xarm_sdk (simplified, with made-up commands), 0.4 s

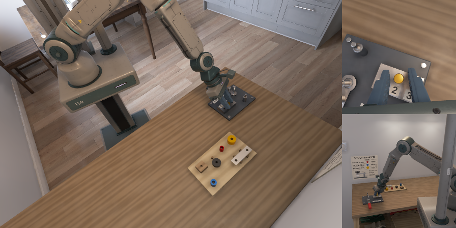R 466 517 44, 43 32 -85, 60 -80 1, 27. Camera 868 159 675, -60 15 -79, 42 89 -16
arm.set_servo_cartesian([466.2, 517.3, 43.6, 179.6, -32.2, 37.2])
arm.set_gripper_position(212)

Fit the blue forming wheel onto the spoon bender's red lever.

arm.set_servo_cartesian([466.1, 517.9, 56.3, 179.7, -32.2, 37.2])
